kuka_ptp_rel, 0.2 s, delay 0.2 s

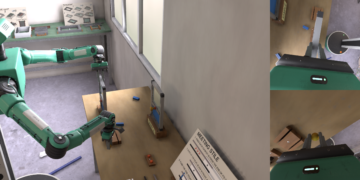R joints 55 47 -71 92 66 -84 -108, 598 -301 70, 1 -1 -100, -50 -87 0, 26. L joints 67 36 -57 92 90 -88 -39, 636 122 300, 0 -46 -89, -100 0 0, 19. Torso joints 777. Base. Camera 388 -1675 1253, 23 84 -50, 96 -27 -1

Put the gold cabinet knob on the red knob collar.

R: PTP_REL {A1 -0.88, A2 -1.13, A3 -1.49, A4 7.64, A5 -7.95, A6 0.40, A7 5.74}
R: GRIP(0.0)
L: PTP_REL {A1 0.01, A2 -0.05, A3 -0.02, A4 -0.12, A5 0.00, A6 0.00, A7 -0.07}
L: GRIP(0.0)
